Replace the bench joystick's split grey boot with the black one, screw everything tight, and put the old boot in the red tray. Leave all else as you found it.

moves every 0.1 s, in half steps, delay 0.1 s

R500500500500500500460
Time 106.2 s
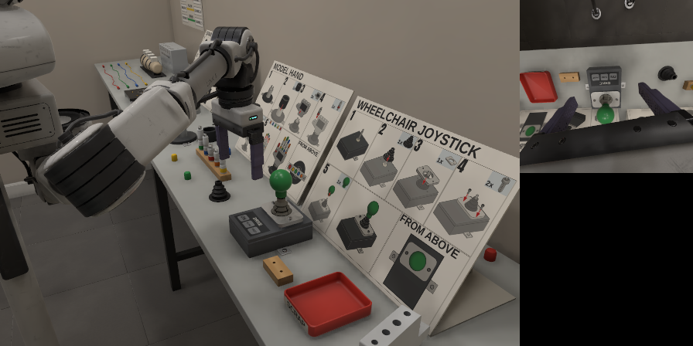C526 R486595449501600500441500581110e450557368

R503500500500508500460
R506498503500522500460
R514496505500544500460
R520494508500568500472e508486512
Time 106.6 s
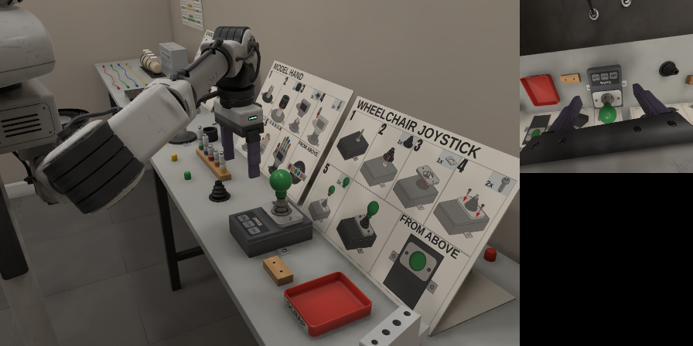C526 R487595449501600500449500586084e450556368

R527494511500588500500e521498516
R532494513500602500500e521496516
R535492513500610500500e522494520
R532492513500612500500e525500520
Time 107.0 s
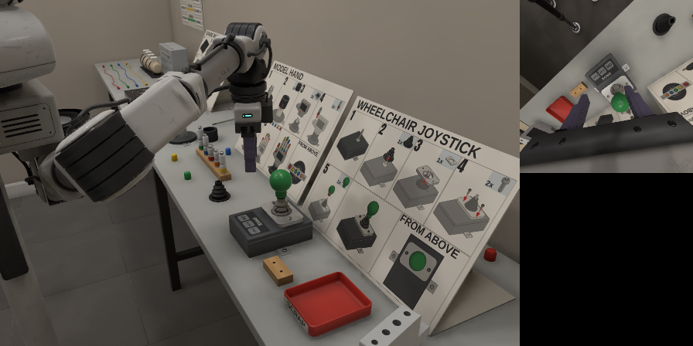C526 R492593451500600500509500600064e452554371

R533492514500612500500e528504520
R535492513500614500500e528506520
R535492513500614500500e525502520
R535494513500612500500e519496520
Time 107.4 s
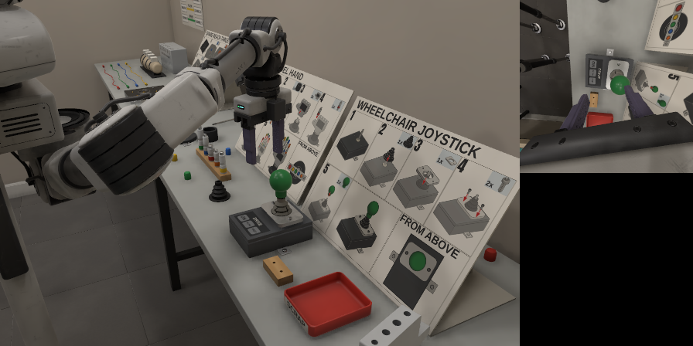C526 R499592454500600500577500564064e458554375

R530494511500604500500e515492519
R523494510500594500500e513496515
R516500506500568500500e510500509
R512510505499540499500
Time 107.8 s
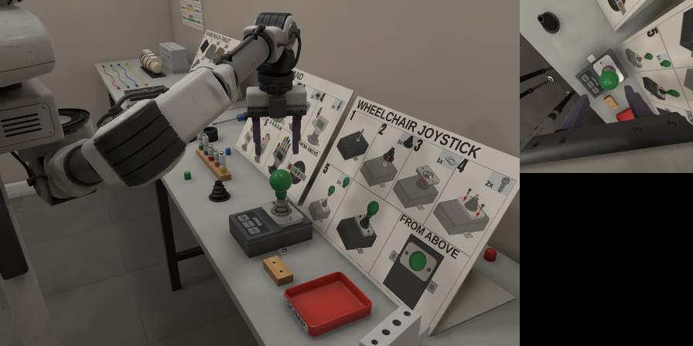C526 R505591456499600500600501500064e461553379

R509512502499516499500
hold
hold
R500500500
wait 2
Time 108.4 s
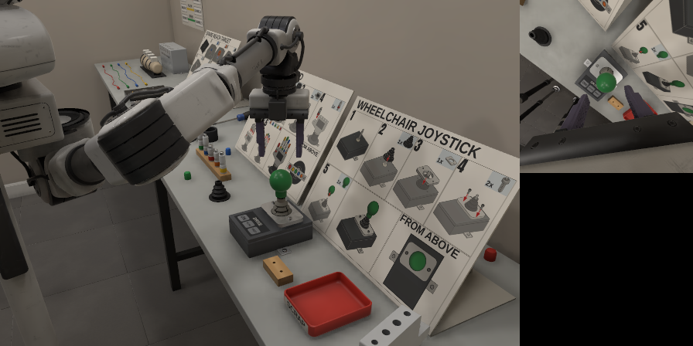C526 R506592456500600500599500489064e462553380

hold
R500512500501504501500
R500528500
R500548500500506500500
R501560501500508500500
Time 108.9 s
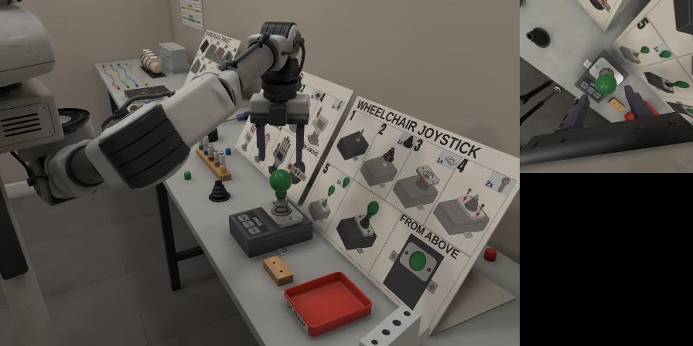C526 R506596456499600500599501487064e462554379

R500564500
R500560500
R500548500
R500534500
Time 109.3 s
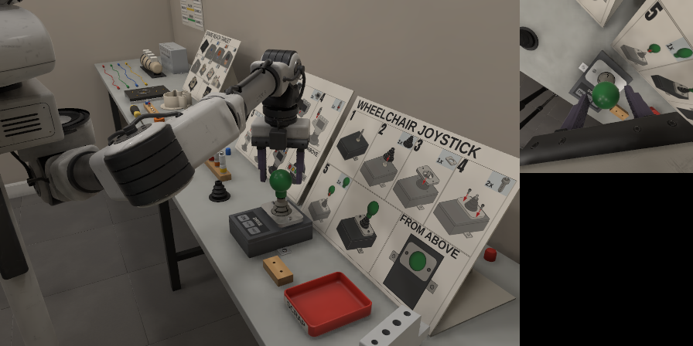C526 R506608456499600500599501483064e463560377

R500518500
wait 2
R500500500500500500460
R500500500500500500460
R500500500500500500460
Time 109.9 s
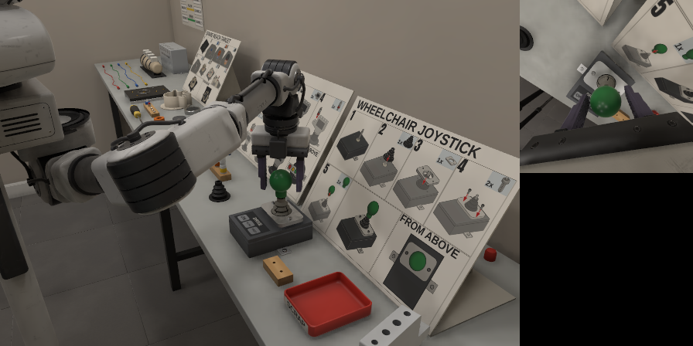C526 R506611456499600500599501483064e464562377

hold
R500500500500500500460
R503500500501500499490
R503500500501500499490e494494497
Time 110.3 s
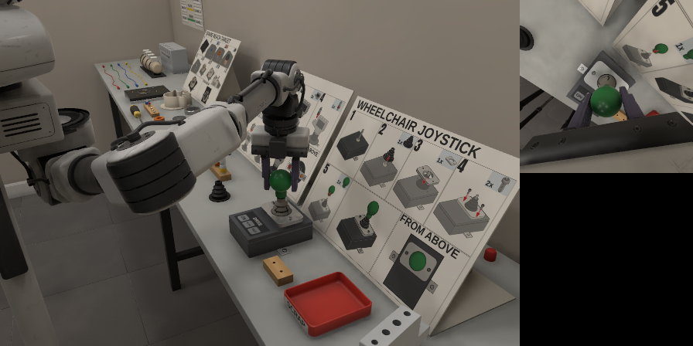C526 R506611457499600500599501484046e464562377

R503500500500500500490
hold
hold
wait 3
R503500500499454499500
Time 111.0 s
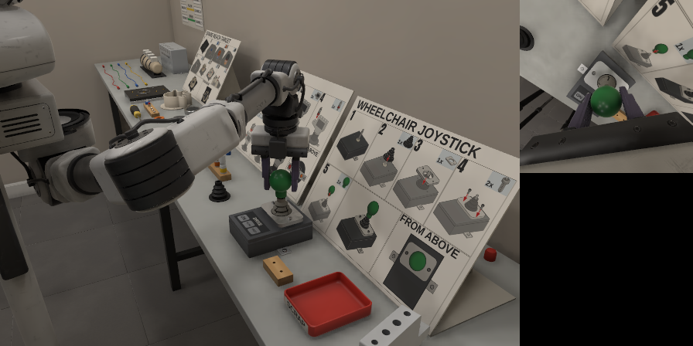C526 R506611457499600500599501484046e463561377

R503500500501408499500e511528499
R503498500501380499500
R503498500501378499500
R503498500501378499500e507522498
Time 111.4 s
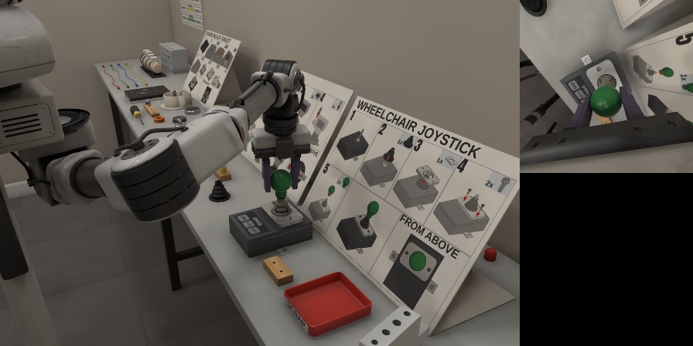C526 R506611457499600500595501532046e465566377

R503500500501378499500e500500500
R503500500501378499500e501506499
R503500500503378500500e497498497
R503500500503378500500e499500499
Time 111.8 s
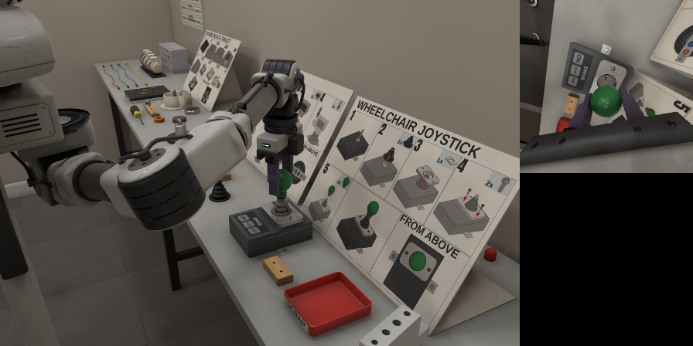C526 R506611456499600499539501592046e467569377

R503500500503378500500e494496495
R503500500503378500500e497500497
R503498500504380501500e501510499
R503498500504380501500e497500497
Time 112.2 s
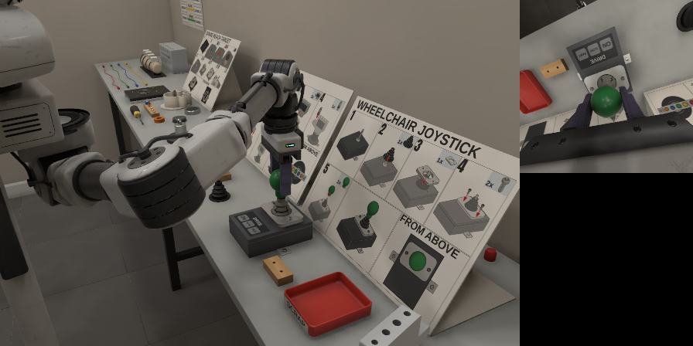C526 R506611456500600498458502591046e466567377

R503498500504378501500e498506496
R503498500503378503500e501512496
R503498500503378503500e500506497
R503500500503380503500e500508497
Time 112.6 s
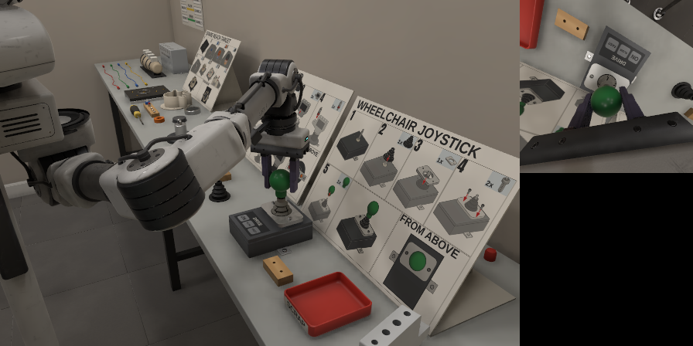C526 R506611456501600499405502530046e466568377

R503500500502380504500e500500500
R501500499500378503500e501500501
R501500499500378503500e503502503
R501500499499378501500e500494503
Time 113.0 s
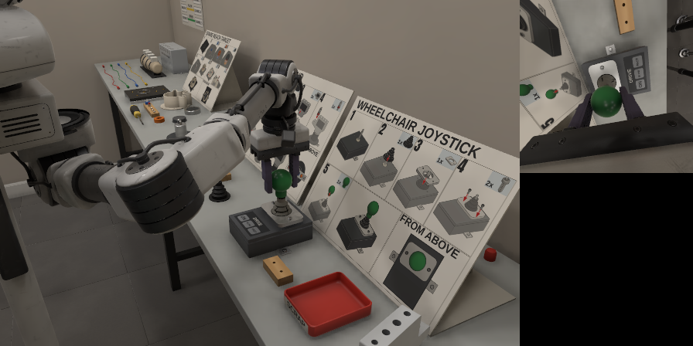C526 R506611457501600500414501450046e466569376

R501500499499380501500e503502503
R501500499499380501500e502494504
R501498499499378501500e502494504
R501498499499378499500e504504504
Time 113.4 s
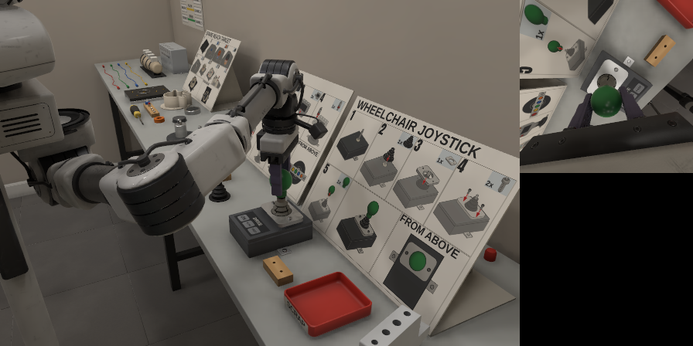C526 R506611457500600501479501402046e466569376

R501498499499378499500
R503498500500380500500e514532505
R503498500500388500500
R503498500501426499500
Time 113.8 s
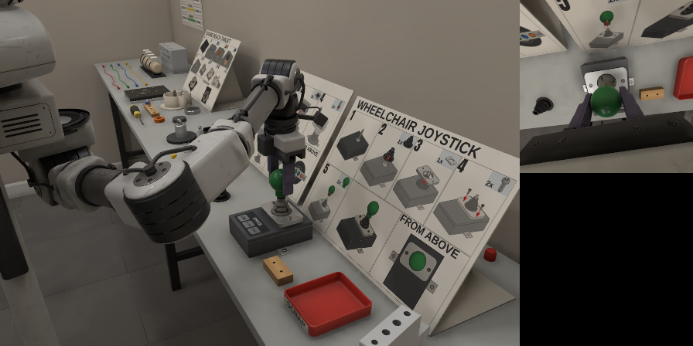C526 R506611457499600500559501419046e468573377

hold
hold
R503500500500500500500
hold
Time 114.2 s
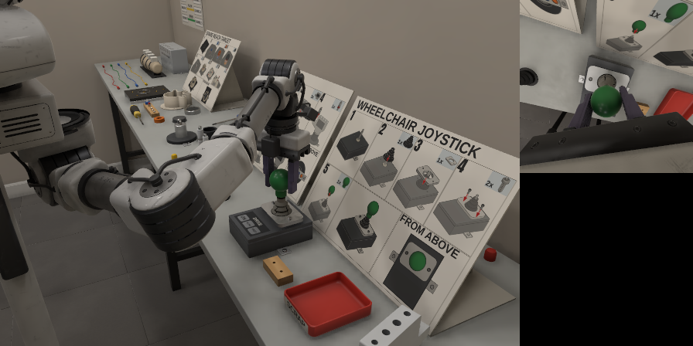C526 R506611457499600500582501443046e469576377

hold
R503500500500502500510
R503500500500502500509
hold
hold
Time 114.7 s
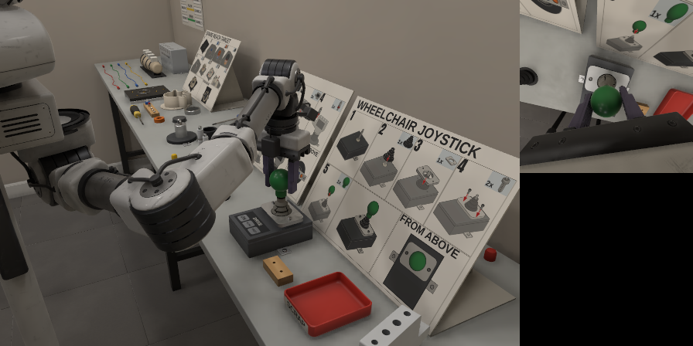C526 R506611457500600500582501443049e469576377

hold
hold
R499500499500526500500e494486497
R500500500499570499500e484458494
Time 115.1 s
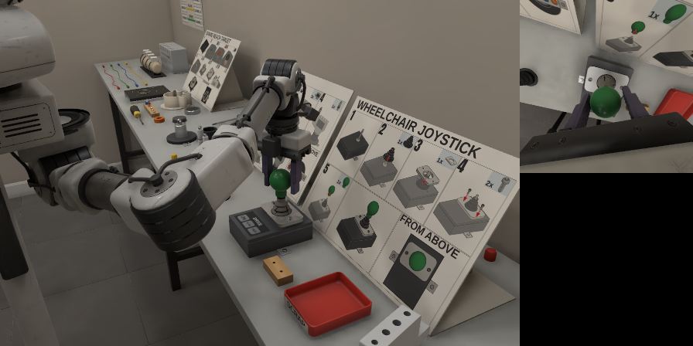C526 R506611457499600500581501442055e469576377

R500498500499604499500e474428496
R500498500500618500500e474430498
R500500500500620500500
R500500500500620500500
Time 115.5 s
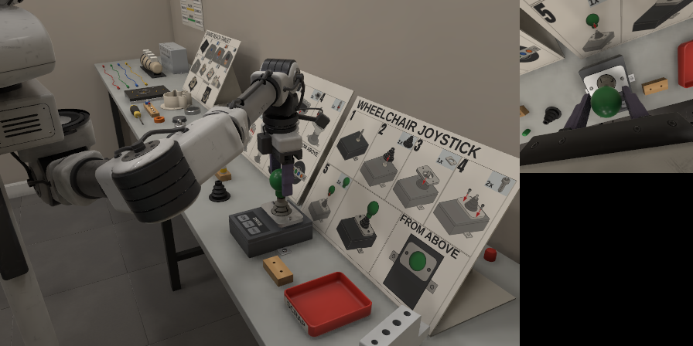C526 R506611456500600500524500403055e465565377

R500500500500620500500
R500500500500620500500
R500500500500620500500
R500500500499620501500e500498500
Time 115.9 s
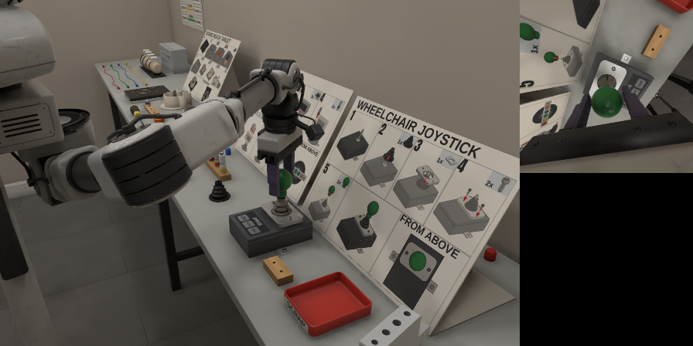C526 R506611456500600500445500417055e463559377

R500500500499622501500
R500500500500622500500e504510498
R500500500499620499500
R500500500500620500500e500500500
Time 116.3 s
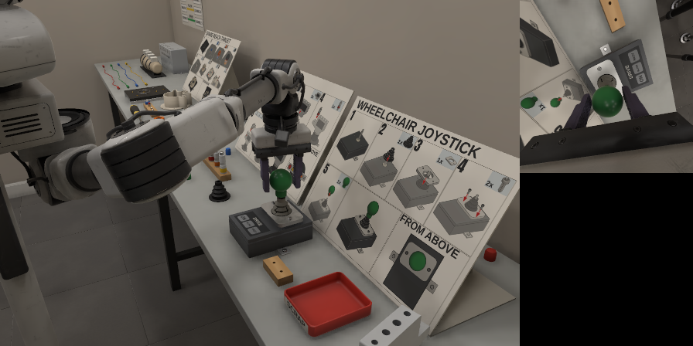C526 R506611456500600500401500486055e462558377

R500500500499620501500e500500500
R500500500500620500500e501506499
R500500500500620500500e501506499
R500500500500620500500
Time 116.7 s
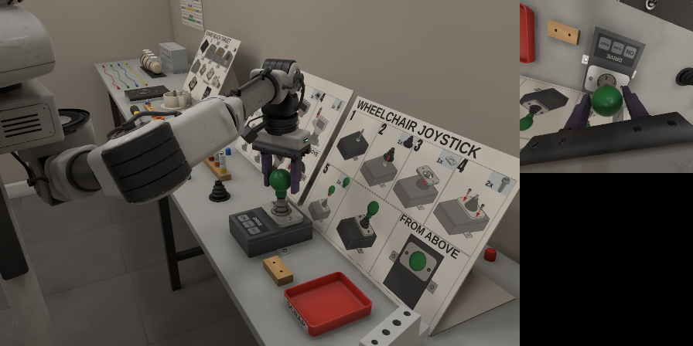C526 R506611456500600500423501564055e463559377

R500500500499620501500e500500500
R500500500499620501500
R500500500500620500500e503510497
R500498500500622500500
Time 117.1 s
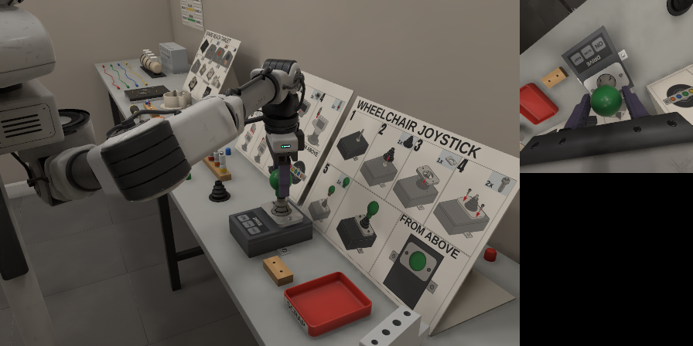C526 R506611456500600500495500600055e462558378

R500500500500620500500e506512500
R500500500500620500500
R500500500500620500500e501508499
R500500500499622501500
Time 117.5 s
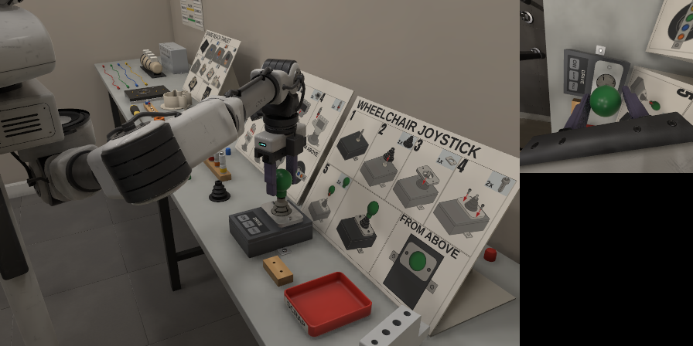C526 R506611456500600500571500571055e463559377

R500500500500620500500
R500500500500620500500
R499500499500596500500e493484502
R500500500499552501500
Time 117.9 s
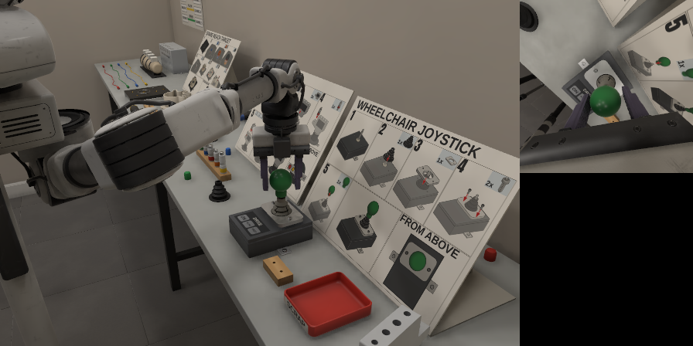C526 R506611456500600500600500495055e461555378

hold
hold
R500500500500498500460
R500500500500500500460
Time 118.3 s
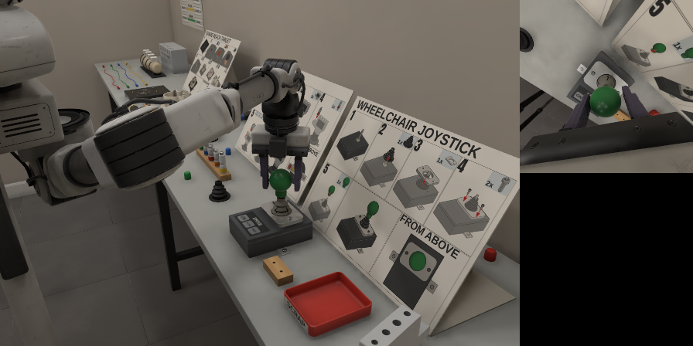C526 R506611456499600500598500482055e461554378

R500500500500500500460
hold
R501500499501500499460
R501500499501500499490
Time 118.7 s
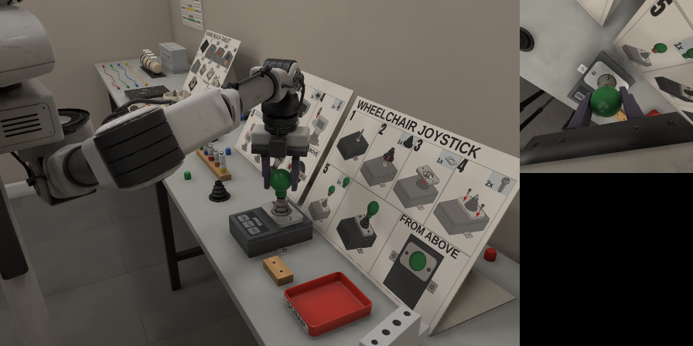C526 R506611457499600500598501482046e461554378

R501500499501474499490
R501500499499430499490
R501500499500396497500
R503500500501382499500e517546494
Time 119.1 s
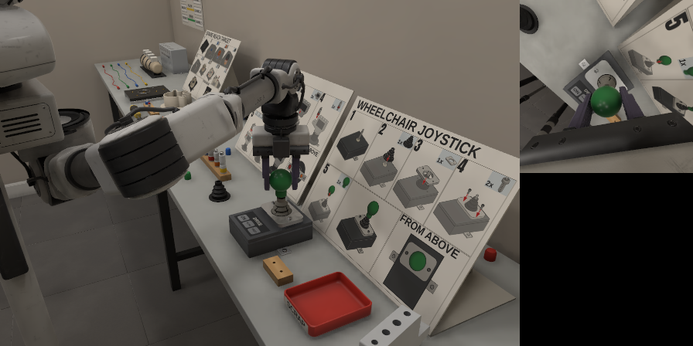C526 R506611457499600500599501512046e462557377

R503500500501380499500
R503500500501378499500e514536499
R503500500501378499500
R503500500503380500500e506522497
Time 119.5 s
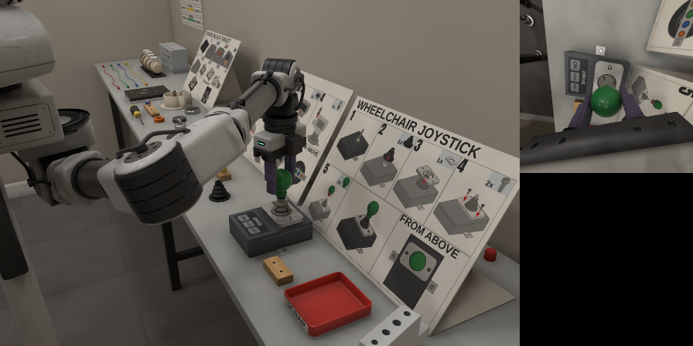C526 R506611457499600499558501582046e466566377

R503500500503380500500e500506497
R503500500503380500500e498504496
R503500500504380498500e494498495
R503500500503380500500e499502499
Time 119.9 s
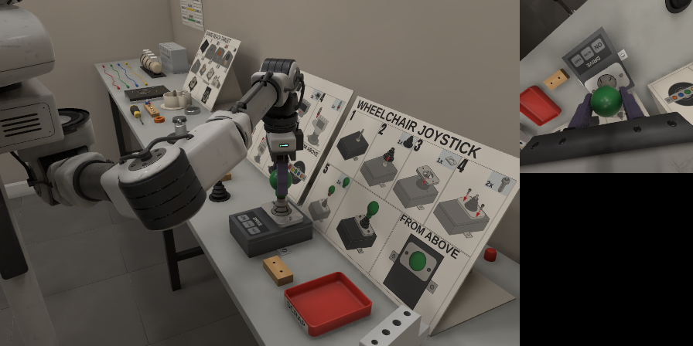C526 R506611456500600498478502598046e467568377

R503500500504378501500e499502499
R503500500504378501500e497502497
R503500500504380501500e501512499
R503500500503380503500e500506497
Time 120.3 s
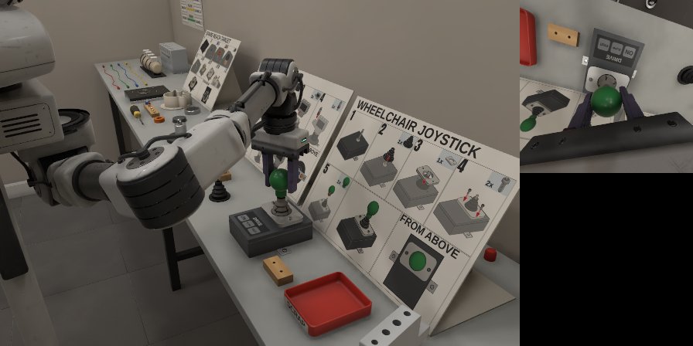C526 R506611456501600499413502549046e466567377

R501500501503380503500e500500500
R501500501502380504500e500498500
R501500501502380504500e500498500
R503500500500380503500e504508501
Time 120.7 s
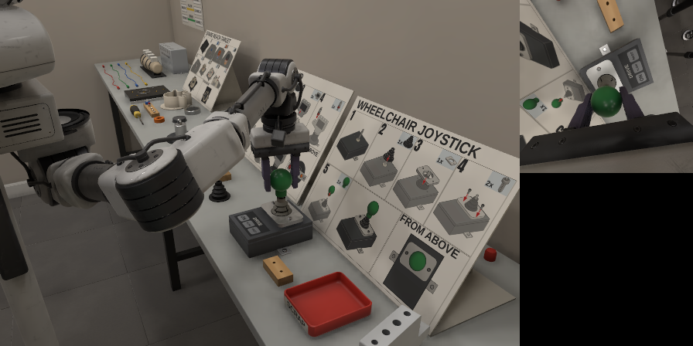C526 R506611456502600500405502469046e466568376

R501500499500380503500e501500501
R501500499499378501500e503502503
R501500499499378501500e504504504
R501500499499380501500e500494503
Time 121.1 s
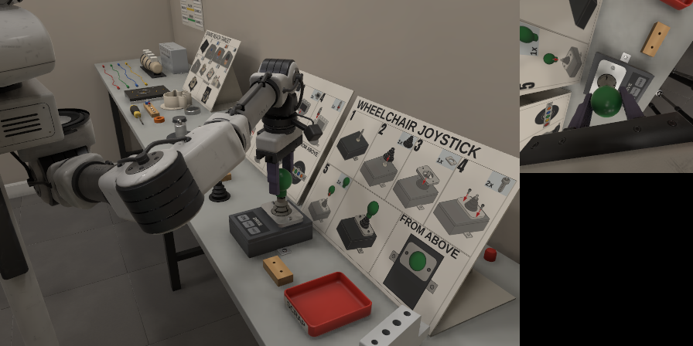C526 R506611457501600501460501408046e466569376

R501500499500380500500e502496504
R501500499499380499500e501498501
R501500499499380499500e501498501
R501500499500380500500e503506500
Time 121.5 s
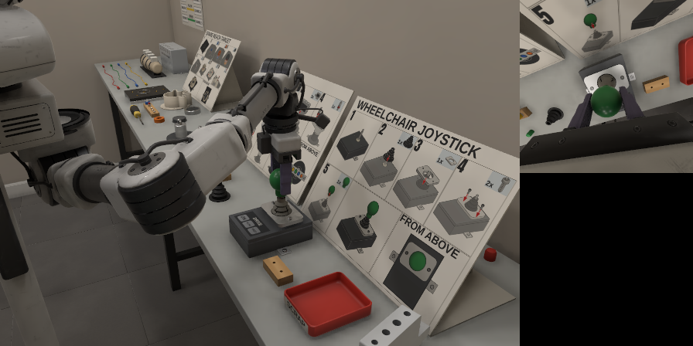C526 R506611457500600501541501409046e466569377

R501500499500404500500
R501500499501448499500
hold
hold
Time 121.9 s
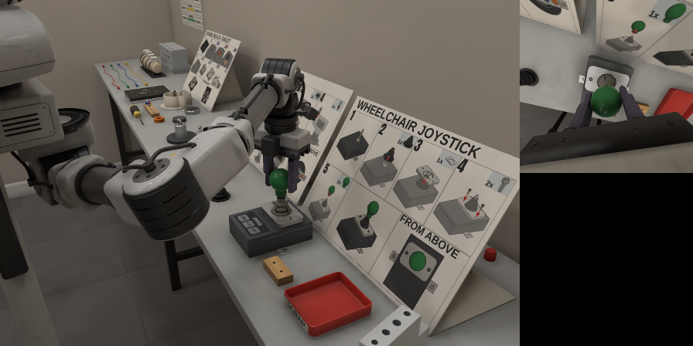C526 R506611457500600500582500443046e467571377

hold
R501500499500502500510
R501500499500502500509
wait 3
R500500500500500500500
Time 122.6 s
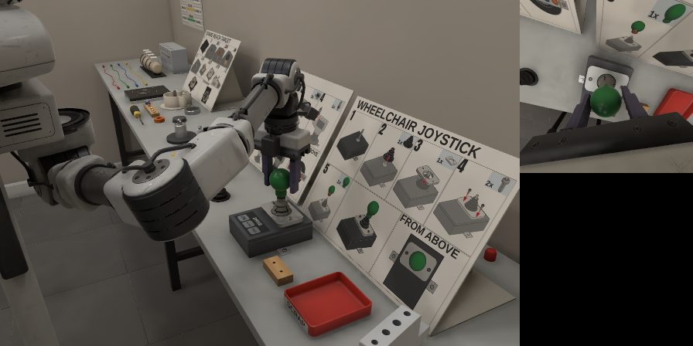C526 R506611456500600500582500442055e467572377

R500500500500524500500e496486502
R500500500499570499500
R500500500499606499500e487464499
R499500501500618500500e486460501
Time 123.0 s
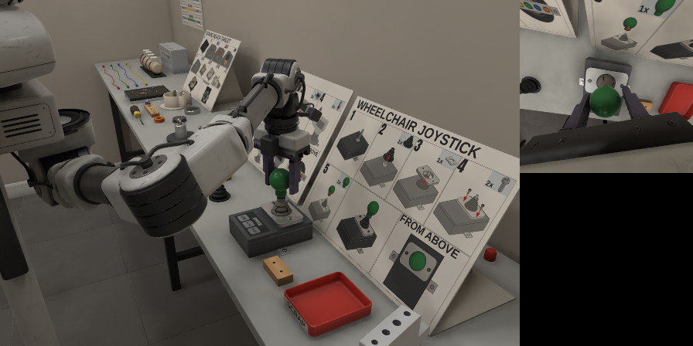C526 R506611456500600500569500427055e466569377

R500500500500620500500
R500500500500620500500e485460502
R500500500500620500500
R500500500499620501500e494482503
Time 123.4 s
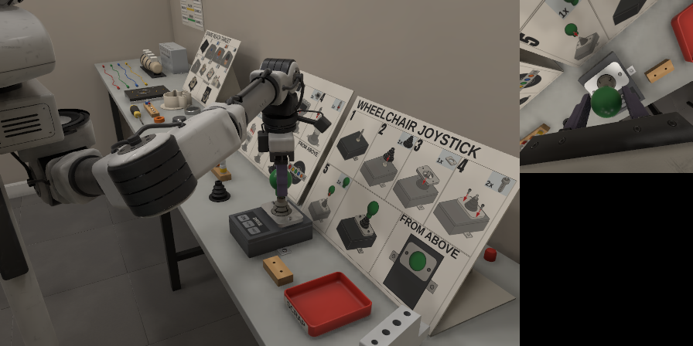C526 R506611456501600500493500400055e464562377

R500500500499622501500
R500500500500620500500e500500500
R500498500500620500500
R500500500500620500500e503510497
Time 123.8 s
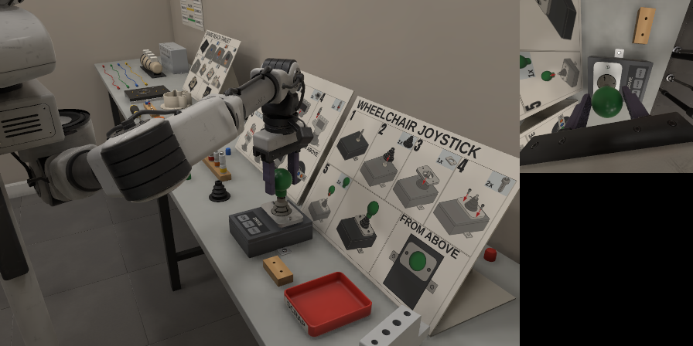C526 R506611456500600499421500438055e462558377

R501500499500622500500
R500500500500620500500e500502500
R500500500499620501500e501498501
R499500501499620501500e504504501
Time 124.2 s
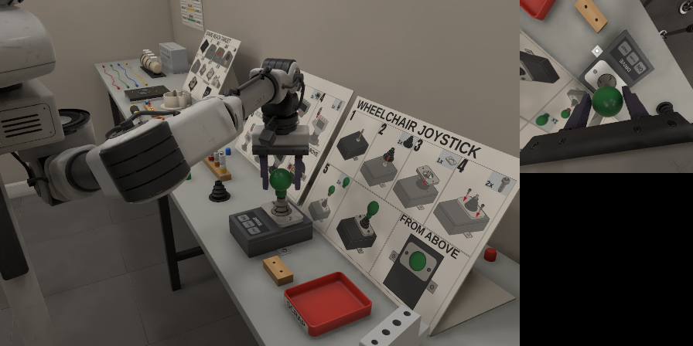C526 R506611456500600500401500517055e462558377

R500500500500620500500e503506500
R500500500500620500500
R500500500500620500500e500500500
R500500500499622501500
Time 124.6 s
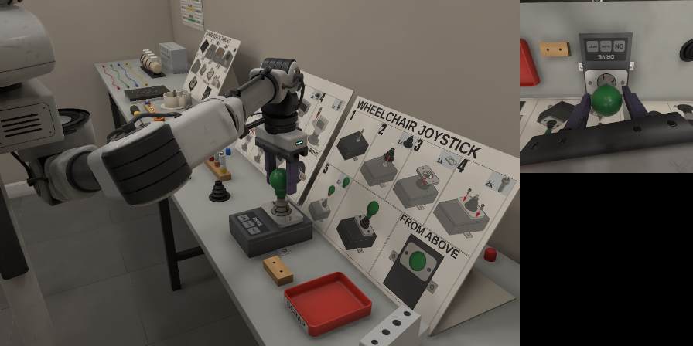C526 R506611456500600500446500584055e462559377

R500500500500620500500e503508500
R501500499500620500500
R500500500500620500500e501508499
R500500500499622501500
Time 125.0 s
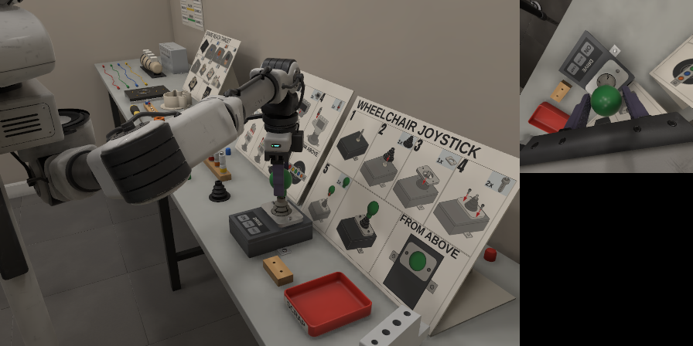C526 R506611456500600500526500597055e462558377

R499500501499620501500e504508498
R500500500500620500500e501504499
R500500500500620500500
R501500499500620500500
